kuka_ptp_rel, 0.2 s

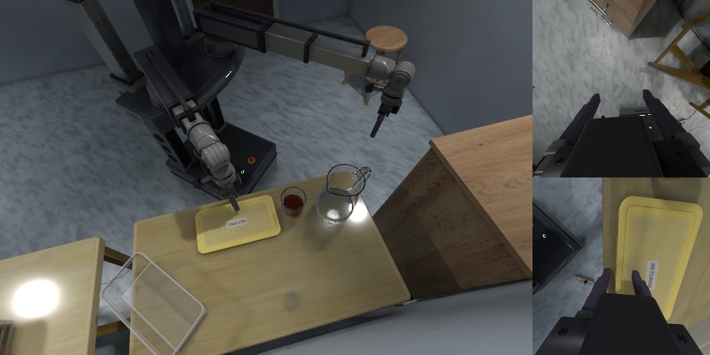R joints 25 28 28 0 -83 -68, 488 -380 31, 10 -6 -99, 68 -73 11, 40. L joints 0 155 187 0 -90 0, 792 169 30, 0 0 -100, 0 -100 0, 80. Torso joints 510. Camera 802 -603 795, -31 40 -86, 85 52 -6

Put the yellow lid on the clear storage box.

R: PTP_REL {A1 0.22, A2 -3.0, A3 -3.0, A4 -1.32, A5 -0.29, A6 -1.54}
R: GRIP(18.8)
